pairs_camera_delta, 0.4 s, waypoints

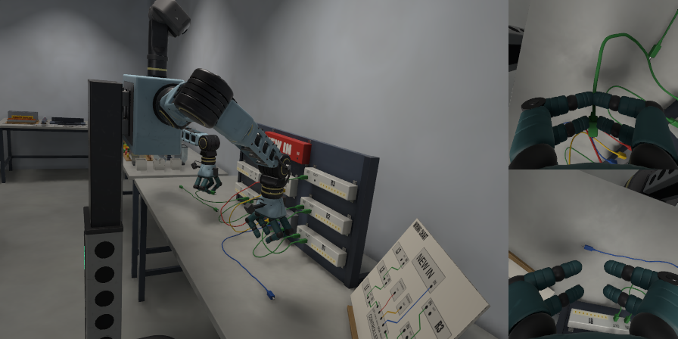R 36 199 1008, -8 97 24, -68 -23 70, 24, tips 19 -20 109, 19 20 109, -19 20 109, -19 -20 109. L -198 106 1533, -6 98 20, 56 -13 81, 0, tips 19 5 107, 19 -5 107, -19 -11 108, -19 11 107. Base. Camera 589, 9 -97 -22

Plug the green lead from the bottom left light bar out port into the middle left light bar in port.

R: grip=+1 thumb thumb_x=+0 thumb_y=-1 thumb_z=+0 index index_x=+0 index_y=+0 index_z=+0 middle middle_x=+0 middle_y=+0 middle_z=+0 ring ring_x=+0 ring_y=+0 ring_z=+0 | L: position x=+51 y=-32 z=+34 rotation rx=+3.2 ry=-30.7 rz=-7.6 thumb thumb_x=+0 thumb_y=-13 thumb_z=-12 index index_x=+0 index_y=+19 index_z=-20 middle middle_x=+0 middle_y=+21 middle_z=-22 ring ring_x=+0 ring_y=-21 ring_z=-21 | base forward=+0 left=+0 turn_left=+0.0
